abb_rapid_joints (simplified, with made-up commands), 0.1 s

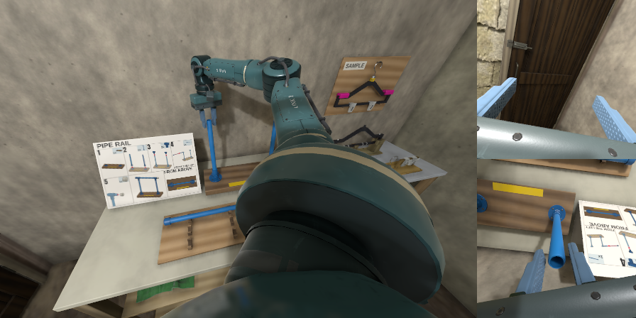R joints -54 120 49 58 -71 91 -162, 490 -552 1163, 1 -1 -100, 45 90 -1, 34. L joints 1 66 48 129 52 -68 -146, 430 471 1387, 98 18 -7, 19 -98 11, 110. Torso joints 497. Base. Head -60 37. Camera 73 -75 1440, 40 -70 -60, -87 -50 0
T_ROB_R: MoveAbsJ [-54.4,120.0,48.5,58.1,-71.1,90.6,-161.6], v10, fine, tool0;
T_ROB_R: g_MoveTo 33.8;
T_ROB_L: MoveAbsJ [1.2,66.3,47.8,129.1,52.1,-67.8,-145.7], v10, fine, tool0;
T_ROB_L: g_MoveTo 110.0;
Set_torso [497.1];
Set_base [0.0,0.0,0.0];
Set_head [-60.0,36.6];

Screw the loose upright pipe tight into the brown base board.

T_ROB_R: MoveAbsJ [-54.5,119.8,48.7,58.3,-71.2,90.5,-167.0], v20, fine, tool0;
T_ROB_R: g_MoveTo 1.3;
T_ROB_L: MoveAbsJ [1.1,66.3,47.8,129.1,52.1,-67.8,-145.7], v10, fine, tool0;
Set_head [-59.8,36.7];
